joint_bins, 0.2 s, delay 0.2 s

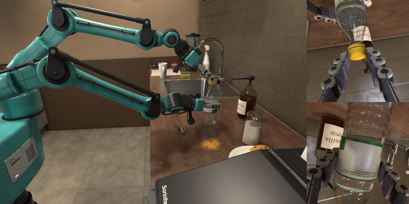R joints -18 77 121 48 25 -51, 920 187 98, 77 58 -29, -60 80 -1, 62. L joints -2 52 104 -9 46 12, 906 183 225, 70 9 -71, -13 99 0, 30. Torso joints 229. Camera 643 -646 447, 0 93 -36, 100 -2 -4

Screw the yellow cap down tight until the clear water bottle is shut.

128 128 128 128 128 128 115 136 136 120 161 142 78 0 128
